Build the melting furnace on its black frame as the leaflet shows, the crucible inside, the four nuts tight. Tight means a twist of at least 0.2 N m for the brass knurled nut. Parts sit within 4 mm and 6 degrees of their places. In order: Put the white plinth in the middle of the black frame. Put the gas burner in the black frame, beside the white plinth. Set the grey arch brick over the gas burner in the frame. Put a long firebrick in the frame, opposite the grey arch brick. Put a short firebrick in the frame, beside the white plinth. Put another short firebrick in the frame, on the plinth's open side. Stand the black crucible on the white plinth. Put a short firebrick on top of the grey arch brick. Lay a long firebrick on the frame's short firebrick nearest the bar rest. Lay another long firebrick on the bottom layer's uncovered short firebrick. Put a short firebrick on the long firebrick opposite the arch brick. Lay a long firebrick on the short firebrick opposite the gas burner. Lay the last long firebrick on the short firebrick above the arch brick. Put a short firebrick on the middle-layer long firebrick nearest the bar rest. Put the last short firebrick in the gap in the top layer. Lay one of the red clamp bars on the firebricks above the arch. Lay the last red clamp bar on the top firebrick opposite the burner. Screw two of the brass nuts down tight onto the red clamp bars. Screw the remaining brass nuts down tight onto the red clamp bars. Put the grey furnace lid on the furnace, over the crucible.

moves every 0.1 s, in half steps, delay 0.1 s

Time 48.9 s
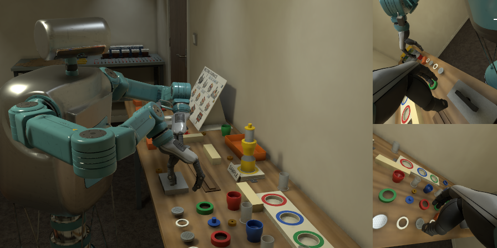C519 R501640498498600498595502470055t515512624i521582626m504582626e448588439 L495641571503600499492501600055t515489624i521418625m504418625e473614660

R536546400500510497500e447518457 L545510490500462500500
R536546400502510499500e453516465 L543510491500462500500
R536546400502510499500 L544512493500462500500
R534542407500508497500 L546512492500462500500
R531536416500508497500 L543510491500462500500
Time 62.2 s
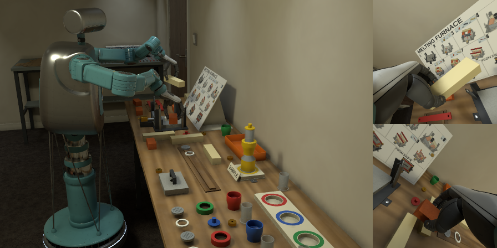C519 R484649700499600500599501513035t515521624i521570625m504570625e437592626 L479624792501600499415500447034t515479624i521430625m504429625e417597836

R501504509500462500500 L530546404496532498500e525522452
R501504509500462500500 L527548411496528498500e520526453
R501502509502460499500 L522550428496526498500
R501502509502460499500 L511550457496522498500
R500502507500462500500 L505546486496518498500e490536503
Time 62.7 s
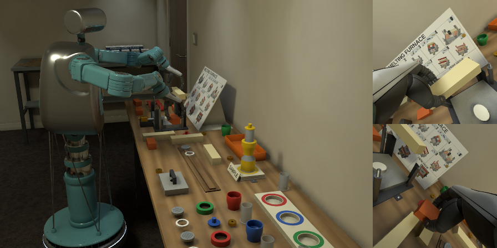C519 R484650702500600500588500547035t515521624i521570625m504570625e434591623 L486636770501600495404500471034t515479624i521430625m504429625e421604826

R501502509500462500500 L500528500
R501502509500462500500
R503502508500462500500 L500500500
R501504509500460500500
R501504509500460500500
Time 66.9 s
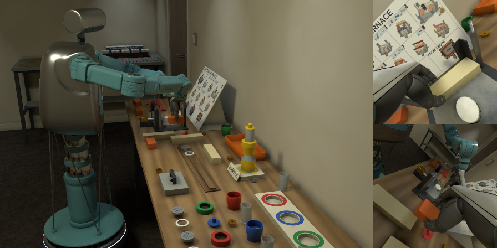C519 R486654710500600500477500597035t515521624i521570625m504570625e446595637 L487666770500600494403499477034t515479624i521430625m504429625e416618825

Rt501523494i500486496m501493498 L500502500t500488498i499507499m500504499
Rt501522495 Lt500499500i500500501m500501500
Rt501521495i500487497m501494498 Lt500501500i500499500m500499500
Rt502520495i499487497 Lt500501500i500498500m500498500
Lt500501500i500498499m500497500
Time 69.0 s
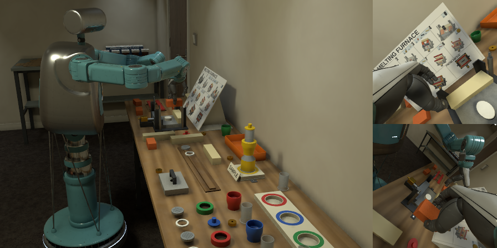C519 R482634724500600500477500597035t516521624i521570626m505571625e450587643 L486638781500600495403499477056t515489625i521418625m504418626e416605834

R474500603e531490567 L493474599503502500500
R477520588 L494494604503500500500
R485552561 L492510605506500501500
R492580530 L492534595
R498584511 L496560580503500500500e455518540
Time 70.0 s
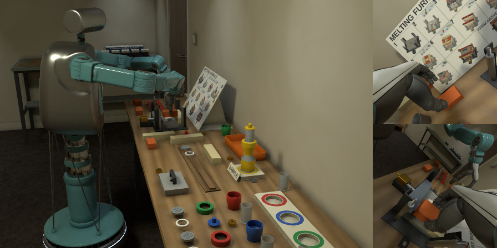C519 R477656743500600500477500597035t516521624i521570626m505571625e455597657 L483655820500600499402500478056t515489625i521418625m504418626e396611854

L500514507
hold
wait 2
Rt503519496i499488497
hold
hold
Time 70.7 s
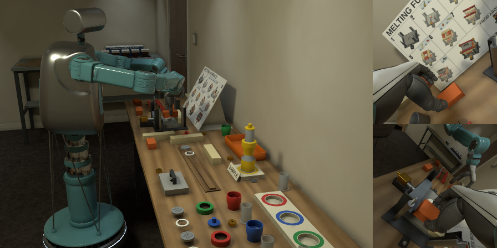C519 R477656743500600499477501597035t516521624i521570626m505571625e455597657 L483657821500600499402500478056t515489625i521418625m504418626e396611854

R498500504498502501500 L500516500
R496502508498504504500 L500536500500502500500
R496512505 L499552498
R498526501e501506504 L500558500
R500534500 L499554498503500500500
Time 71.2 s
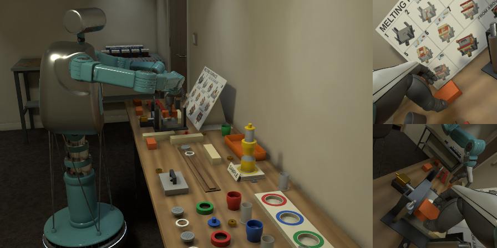C519 R477658744498600498479501598035t517521624i521570625m505570625e456598659 L483665821500600499402500479056t515489625i521418625m504418626e395615852

R500536500 L500544500
R497536500 L500524500500500500500
R496530498 L500510500
R497516500
hold
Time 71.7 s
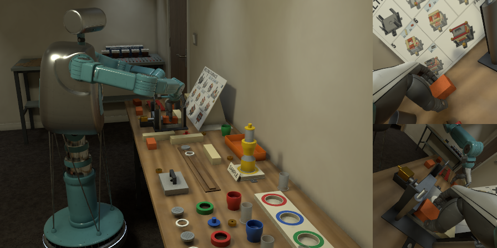C519 R477666745499600499479501598035t516520624i521570625m505570625e455601660 L483673821500600500402500479056t515489625i521418625m504418625e395618851

hold
hold
Lt500494500i500505500m500505500
hold
Li500505500m500505500
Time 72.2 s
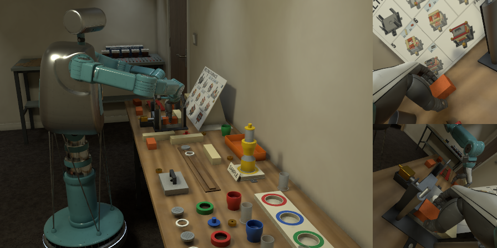C519 R476666744499600499479501598035t516520624i521570625m505570625e455601660 L483673821500600500402500479049t515485625i521421625m504421626e395618851

Rt502520495m500495499 Lt500496500i500505500m500505500
Lt500496500i500505500m500505500
Lt500496500i500505500m500505500
Lt500495500i500505500m500506500
Lt500495500i500504500m500506500
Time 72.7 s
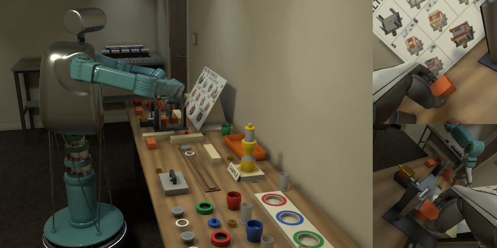C519 R476666744499600499479501598035t516521624i521570625m505570625e455601660 L483673821500600500402500479038t515481625i521428625m504428626e395618851

Lt500497499i500501500m500501499
Lt501489498i500505499m500502499
Lt501482496i500509498m500504498
Lt501481496i500511498m500507498
R500498500 L500496500t501481495i499512497m500508497
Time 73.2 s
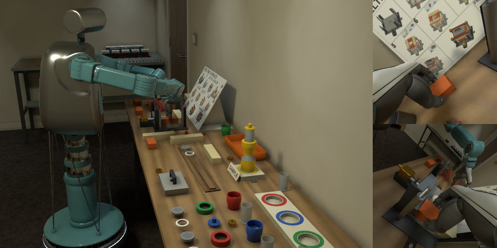C519 R476666744499600499479501598035t516521624i521570625m505570625e455601660 L483673821500600500402500479035t515478624i521429625m504428626e395618851

R500494500 L500492500
R500484500 L500482500500502500500
R500474500 L499470498m501508498e501482509
R500464500 L495458496500510500500e498476514
R498456501500500497500 L488452494500522500500e490474520
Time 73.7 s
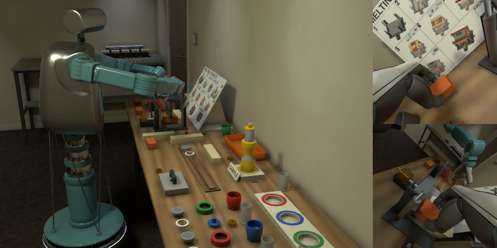C519 R477662744499600499479501598035t516521624i521570625m505571625e456599659 L483667820500600500402500482034t515479624i521429625m504429625e395615853

R498462501500498493500 L484456492500532500500e484474522
R499478498500498490500 L482464489500536500500
R499494498501498492500 L482474489500538500500
Rt501519496 L482480489500538500500
L482482489500538500500
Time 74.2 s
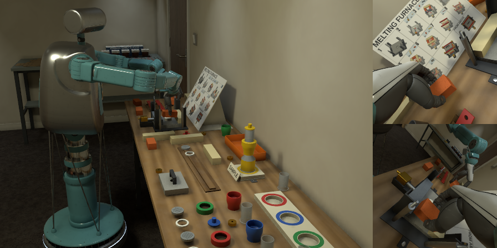C519 R477656744505600499478502597035t516521624i521570626m505571625e455596657 L478658818500600501401500514034t515479624i521429625m504429625e391610858

L482486489500538500500
L482488489498536501500
L483492490498536501500
L483492490500538500500
L482494489500538500500
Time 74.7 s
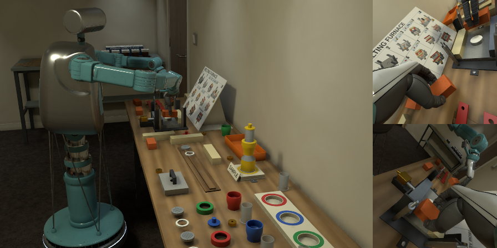C519 R477656744505600499477502597035t516521624i521570625m505571625e455596657 L473655815500600500412500547034t515479624i521429625m504429625e389608860

L482494489500538500500
L482496489500538500500
L482498489500538500500
L481498487500538500500
L482498489500538500500e506496498
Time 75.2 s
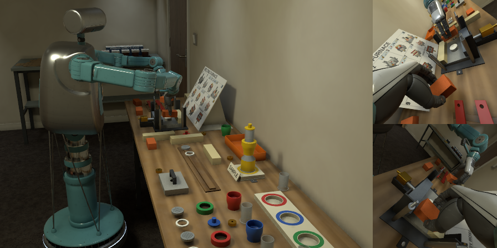C519 R477656744505600499477502597035t516521624i521570625m505571625e455596657 L468654811501600500433500574034t515479624i521429625m504429625e389608860

L482498489500538500500
L482496489500538500500
L482498489501538502500
L482500489501536502500
L483500490500532500500
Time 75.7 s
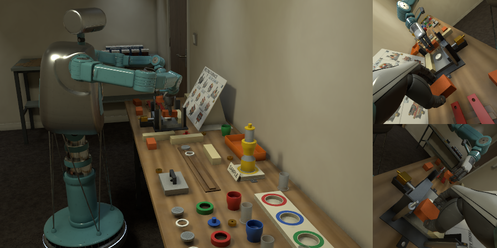C519 R477656744505600499477502597035t516521624i521570625m505571625e455596657 L464654808500600500462500593034t515479624i521429625m504429625e391608858

L486500491498526501500
L488500494498520501500
L493500497500514500500
hold
hold
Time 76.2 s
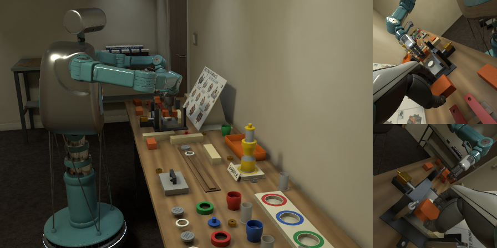C519 R477656744505600499477502597035t516521624i521570625m505571625e455596657 L461654807500600500478500598034t515479624i521429625m504429625e393608857

hold
Rt500519496
hold
hold
R500498500500500493500
R500500500502498489500
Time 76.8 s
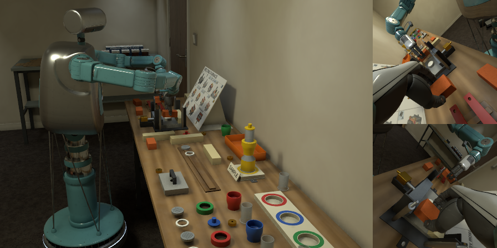C519 R477656744507600499477502597035t515521624i521570625m505571625e455596657 L461654807500600500478500597034t515479624i521429625m504429625e393608857

R499508498503498490500
R499520498
R500532500
R500540500499500498500e501514509
R500538500e501512509
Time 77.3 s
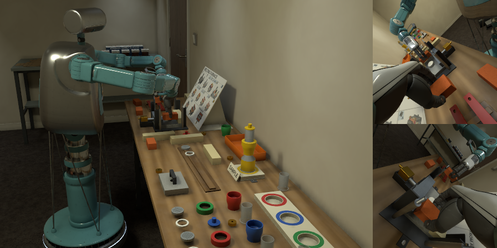C519 R477663744511599500477502597035t515521624i521570625m505571625e455598656 L461654807500600500478500597034t515479624i521429625m504429625e393608857

R500530500e501510504
hold
R500506500
L500498500
hold
hold
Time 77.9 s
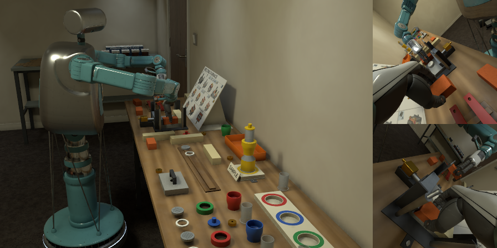C519 R477666744512599500477502597035t515521624i521570625m505571625e455599657 L461654807500600500478500597034t515479624i521429625m504429625e393609857

Rt501510499i500494499m500497500
Rt500501500i500499500m500499500
Rt500499500i500501500m500501500
Rt500499500i500502500m500502500 Lt500481496i500512497m500507498
Rt500499500i500503500m500503500
Rt500498500i500503500m500503500
Rt500495500i500507500m500506500
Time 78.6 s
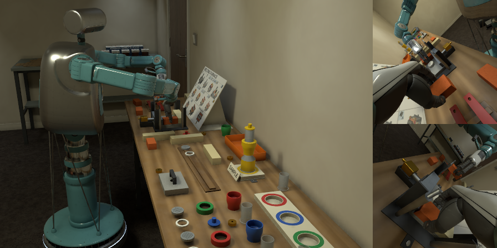C519 R477667744512599500477503597041t515518625i521573626m505573625e455600657 L461654807500600500478500597034t515479624i521429625m504429625e393609857

Rt500497500
Ri500504500
hold
R500488500m499501500 L501492492
R500466500 L506478478
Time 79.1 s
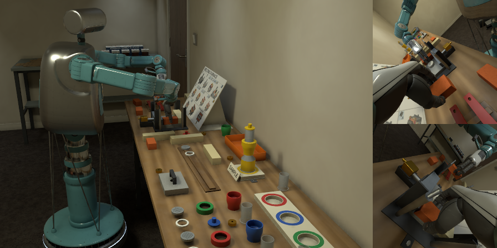C519 R477667744511599500477503597049t515515625i521579626m505579625e455599657 L461654807500600500478500597034t514479624i521429625m504429625e393608857

R500438500 L512458459
R500412500 L516442444e536472481
R501416482501508502500 L516432434
R506442451501522502500 L517426428
R509472424500532503500 L519424424
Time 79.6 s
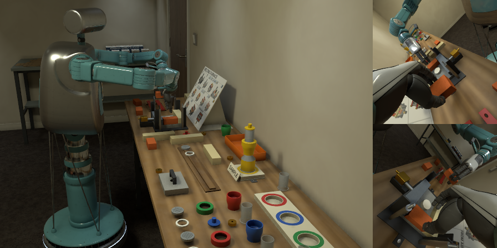C519 R477649742511599500481502598050t515515625i521579626m504579625e453591650 L465640794500600500478500597034t514479624i521429625m504429625e403602852

R511488413501538504500e461482422 L522424425
R511498413502538503500e456486426 L520452429
R511500413501538502500 L518498433t502481496
R511500413500538503500 L512548449
R513500412500540503500 L507584473
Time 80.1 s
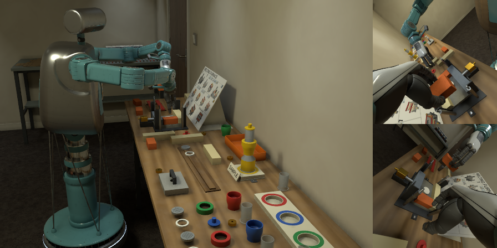C519 R480647719509600498515501599050t515515625i521579626m504579625e442588631 L470630775500600500478500597034t514479624i521429625m504429625e413599841

R517502414500540503500 L501596492500500500500
R522502415501538502500 L499592498e492540499
R528504416502538503500 L500578500e492530499
R533506417502538503500 L501560502
R542508418501540502500 L500536500
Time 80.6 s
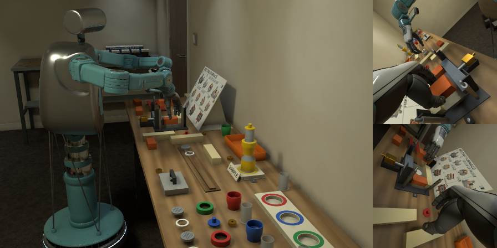C519 R486647696505600497549500587050t515515625i521579626m504579625e429589619 L471653773500600500478500597034t515479624i521429625m504429625e411609840

R550510422501540502500 L498516501
R558512423501538502500
R566514425501538502500
R572516426501538502500e509498506
R574518429501540502500e515498511
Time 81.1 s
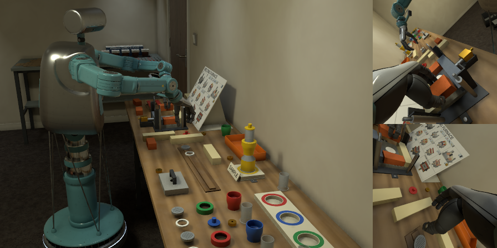C519 R500650676501600498576500565050t515515625i521579626m504579625e427589617 L470656773500600500478500597034t515479624i521429625m504429625e411610840

R577516429502540499500e521502515
R576518428502538499500e523504518
R573516430502536499500
R566514437500534500500
R556512447500530500500
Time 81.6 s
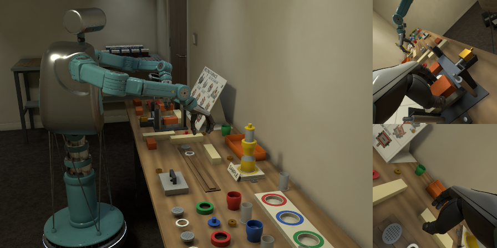C519 R520655657500600500594500535050t515515625i521579626m504579625e433590623 L470656773500600500478500597034t515479624i521429625m504429625e411610840

R542510459500522500500 Lt503481496
R528506474500514500500
hold
R503500498
hold
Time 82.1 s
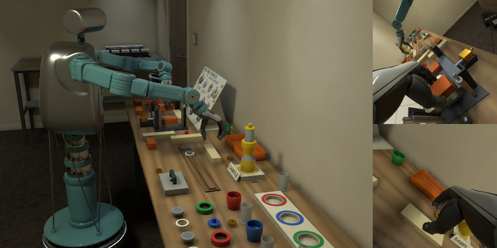C519 R528656650499600500598501521050t515515625i521579626m504579625e437592626 L470656773500600500478500597034t516479624i521429625m504429625e411610840

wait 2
R496516505t500497500i500504500m500503500 L500508497501502502500
R493534507 L499518496
R491552509502502499500 L499532496501502502500
R493558507 L502540499
R495556504 L500538500
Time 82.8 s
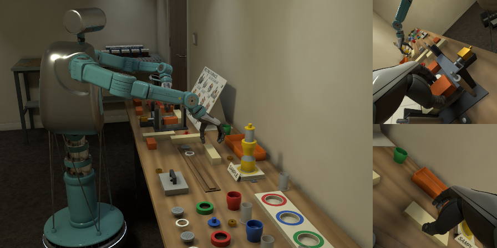C519 R527664651500600500598500520055t515512625i521582626m504582625e437595627 L470661773499600501479499598034t516479624i521429625m504429625e411613838

R498546501 L498528501
R500526500 L500514500
L500506500t500481495
hold
hold
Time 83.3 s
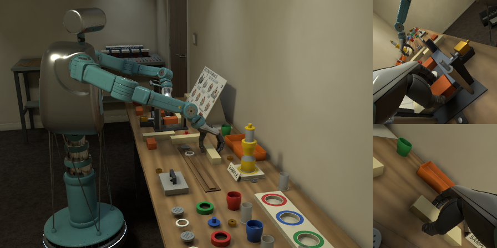C519 R527672651500600500598500520056t515512625i521582626m504582625e438598628 L470666773499600501479499598034t516479624i521429625m504429625e410615837

Rt500505500i500495500m500495500 Lt501490498i500506499m500504499
Lt501500500i500500501m500501500
Rt500505500i500495500m500495500 Lt501501500i500499500m500499500
Rt500505500i500495500m500495500 Lt500501500i500498500m500498500
Rt500504500i500494500m500495500 Lt500501500i500498499m500497500
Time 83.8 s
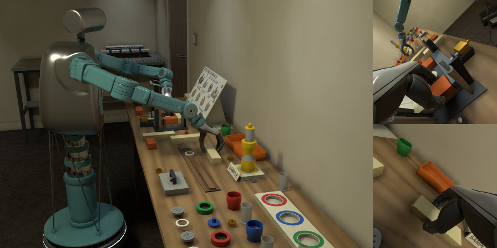C519 R527672651500600500598500520046t515516625i521578626m504577625e438598628 L470666773499600501479499598038t516481624i521428626m504428625e410615837

Rt500504500i500494500m500495500 Lt500502500i500497500m500497500
Rt500505500i500494500m500495500 Lt500505500i500494500m500494500
Rt500501500i500497500m500498500 Lt500504500i500495500
Rt501509498i500494499m500498499
Rt501518496i500489497m500495498
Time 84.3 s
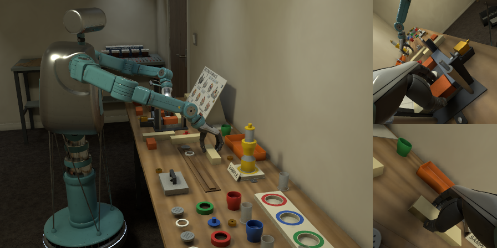C519 R527672651500600500598500520038t515519625i521572626m504572626e438598628 L470666773499600501479499598048t516485624i521422625m504422625e410615837

Rt502525493i500485495m501493497
hold
R500496500t502524494i499484496m500491498 L500498500
R500492500m500491498 L500492500
R500480500e499486496 L500482500
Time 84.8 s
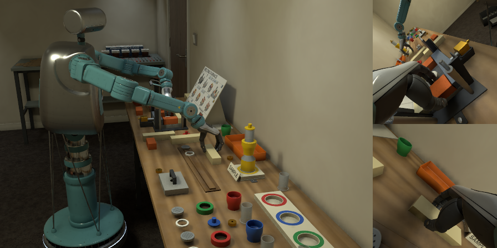C519 R526672651500600500598500520035t515522624i521571625m504572625e438597628 L470666773499600501479499598049t516486624i521421625m504421625e411615837

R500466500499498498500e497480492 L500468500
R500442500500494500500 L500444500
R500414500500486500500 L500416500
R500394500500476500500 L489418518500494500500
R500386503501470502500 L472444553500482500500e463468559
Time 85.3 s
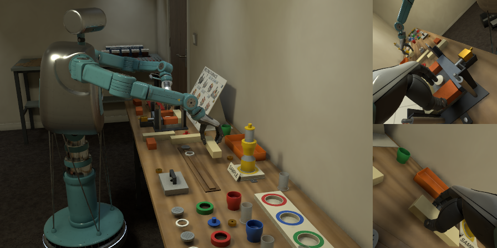C519 R527657651501600500596499527035t516522624i521571625m504571625e436591625 L470652773499600501479499598049t516486624i521421625m504421625e411608840

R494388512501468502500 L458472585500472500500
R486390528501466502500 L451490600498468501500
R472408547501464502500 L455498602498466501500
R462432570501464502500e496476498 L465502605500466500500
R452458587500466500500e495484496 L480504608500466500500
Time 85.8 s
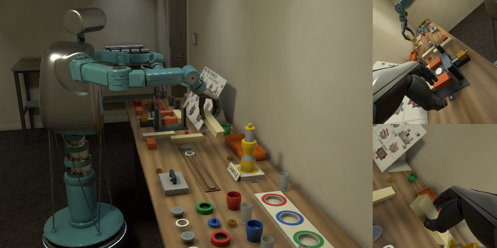C519 R522630659499600501583500555035t516521624i520571625m504571626e435585624 L459646796499600500453500589049t516486624i521421625m504421625e390604860

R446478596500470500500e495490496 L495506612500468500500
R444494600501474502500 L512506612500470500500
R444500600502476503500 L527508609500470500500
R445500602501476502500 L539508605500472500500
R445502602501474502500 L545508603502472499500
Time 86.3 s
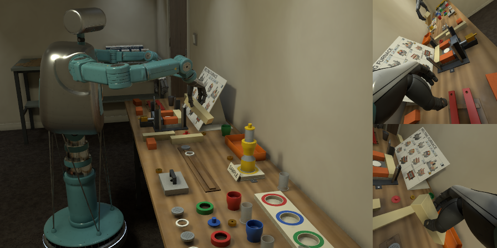C519 R508626684498600501566500575035t516521624i520571625m504571626e435583624 L461648825500600499430500572049t516486624i521421625m504421625e379603866

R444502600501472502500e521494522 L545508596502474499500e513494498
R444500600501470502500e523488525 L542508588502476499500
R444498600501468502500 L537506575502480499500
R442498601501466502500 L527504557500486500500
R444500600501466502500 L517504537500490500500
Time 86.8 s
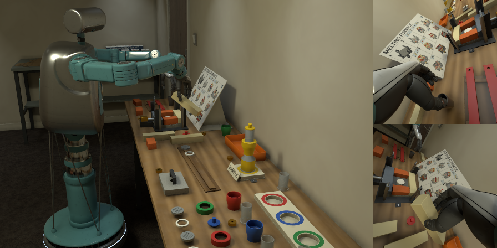C519 R493627711497600501544500590035t516521624i520571625m504571626e442582632 L472650848500600499417500555049t516486624i521421625m504421625e383602864

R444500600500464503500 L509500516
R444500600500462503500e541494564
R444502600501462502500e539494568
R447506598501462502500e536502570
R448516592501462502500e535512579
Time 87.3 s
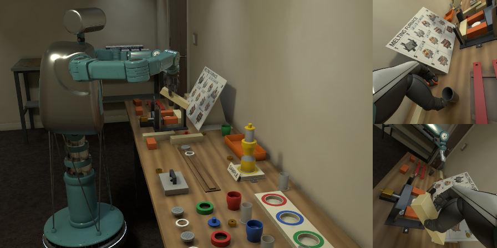C519 R478627737495600499512501599035t517521624i520571625m504571625e453582649 L474650851500600499415500553049t516486624i521421625m504421625e384602864

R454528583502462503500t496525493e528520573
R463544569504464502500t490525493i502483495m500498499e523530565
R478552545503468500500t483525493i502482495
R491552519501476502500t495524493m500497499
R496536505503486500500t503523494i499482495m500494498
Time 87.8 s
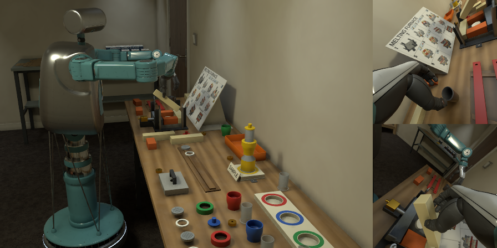C519 R468637754494600498481501598033t510523624i522571626m504570625e458589664 L474650851500600499415500553049t516486624i521421625m504421625e384602864

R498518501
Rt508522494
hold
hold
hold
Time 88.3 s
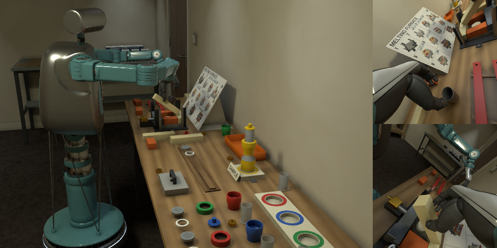C519 R468641754494600499477500597033t512522624i522571626m504569624e458591664 L474650851500600499415500553049t516486624i521421625m504421625e384602864

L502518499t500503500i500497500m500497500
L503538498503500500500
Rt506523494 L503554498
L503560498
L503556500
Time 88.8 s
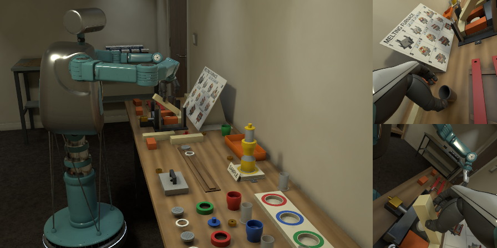C519 R468641754494600499477500597033t513522624i522571626m504569624e458591664 L474658851500600501415499553054t515488624i521419625m504418625e384606862

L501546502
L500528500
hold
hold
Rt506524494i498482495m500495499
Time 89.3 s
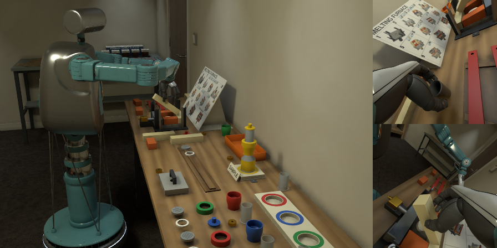C519 R468641754494600499477500597033t514522624i522571626m504569624e458591664 L474666851500600501415500553054t515488624i521419625m504418625e385609861

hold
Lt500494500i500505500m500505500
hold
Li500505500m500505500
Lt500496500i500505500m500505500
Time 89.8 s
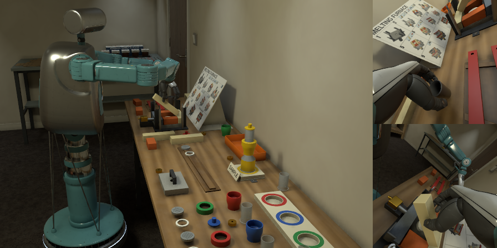C519 R468641754494600499477500597033t516522625i522571626m504568624e458591664 L474666851500600501415500553046t516484624i521423625m504422625e385609861

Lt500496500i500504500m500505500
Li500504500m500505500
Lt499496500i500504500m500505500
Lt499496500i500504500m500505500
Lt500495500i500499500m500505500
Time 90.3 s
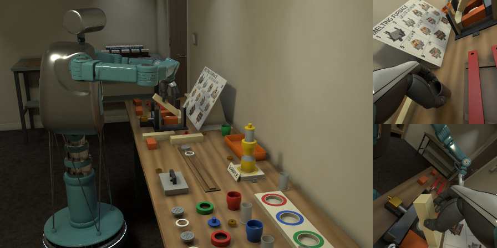C519 R468641754494600499477500597033t516522625i522571626m504568625e458591664 L474666851500600501415500553035t515479625i521428625m504429626e385609861

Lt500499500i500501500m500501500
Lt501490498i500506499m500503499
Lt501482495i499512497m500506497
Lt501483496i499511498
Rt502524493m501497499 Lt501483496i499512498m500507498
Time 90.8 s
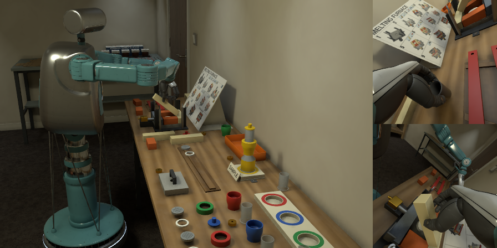C519 R468641754494600499477500597033t517522625i522571626m504568625e458591664 L474666851500600501415500553032t515477624i521429625m504431625e385609861

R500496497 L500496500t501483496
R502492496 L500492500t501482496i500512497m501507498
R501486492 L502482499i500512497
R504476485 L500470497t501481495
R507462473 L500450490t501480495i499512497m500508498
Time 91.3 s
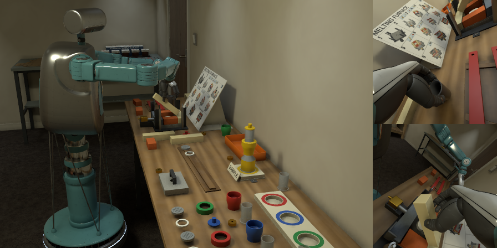C519 R468639753494600499477500597033t516522624i522571626m504568625e457589662 L474664851500600501415500553031t515477624i522430625m504431625e385608862

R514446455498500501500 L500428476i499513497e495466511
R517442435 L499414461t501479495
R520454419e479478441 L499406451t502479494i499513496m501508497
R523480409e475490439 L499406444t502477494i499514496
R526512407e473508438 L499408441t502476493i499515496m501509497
